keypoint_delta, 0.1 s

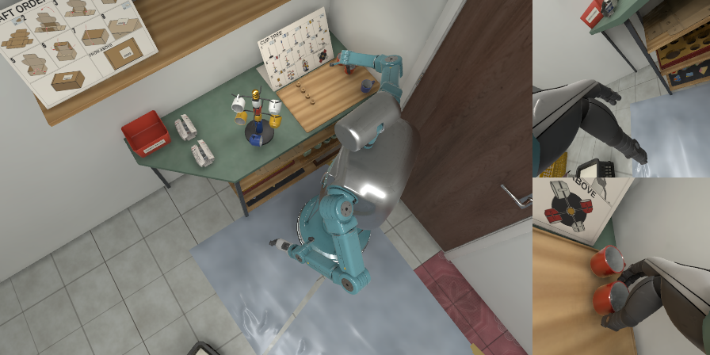R 415 1751 1340, 25 97 -5, 22 0 98, 67, tips 15 5 124, 24 88 126, 7 87 125. L 26 1852 339, 0 100 0, 89 0 -46, 96, tips 15 12 123, 21 -106 124, 4 -106 125. Base. Camera 2586, -3 93 36, 100 3 0

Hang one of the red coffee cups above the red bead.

R500500500502500508498500492t500503500i500496500m500495500 Li500500500m500500500 B500500500
